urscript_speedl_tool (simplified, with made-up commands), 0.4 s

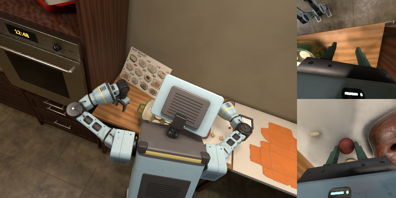R 694 1195 846, 12 99 -8, -56 0 -83, 47. L -41 1050 752, -5 100 -6, -76 0 65, 60. Base. Camera 2081, 12 77 63, 99 -15 0

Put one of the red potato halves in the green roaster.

right: speedl(in_tool([0.003, 0.000, -0.019, 0.00, 0.00, 0.00]), a=5)
right: rq_move(153)
left: speedl(in_tool([0.000, 0.000, 0.000, 0.00, 0.00, 0.00]), a=5)
left: rq_move(116)
set_base([0.000, 0.000, 0.000])
